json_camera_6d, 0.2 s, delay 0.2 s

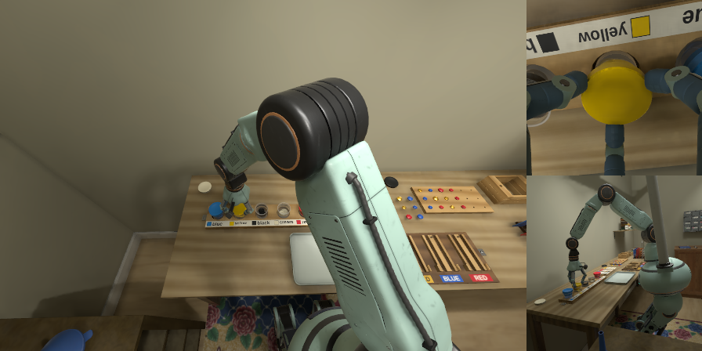R -92 123 753, 0 61 79, -79 -49 37, 51, tips 0 -32 146, 31 18 146, -28 17 146. Base. Camera 734, 0 -62 -79
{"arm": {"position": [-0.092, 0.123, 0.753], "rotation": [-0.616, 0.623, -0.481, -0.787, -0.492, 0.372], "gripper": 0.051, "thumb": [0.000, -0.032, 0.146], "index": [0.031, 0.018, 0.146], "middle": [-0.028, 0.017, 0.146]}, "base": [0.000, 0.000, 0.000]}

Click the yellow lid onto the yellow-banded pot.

{"arm": {"position": [-0.092, 0.125, 0.755], "rotation": [-0.617, 0.619, -0.486, -0.787, -0.489, 0.375], "gripper": 0.036, "thumb": [0.000, -0.002, 0.131], "index": [-0.007, -0.004, 0.123], "middle": [0.009, -0.004, 0.123]}, "base": [0.000, 0.000, 0.000]}
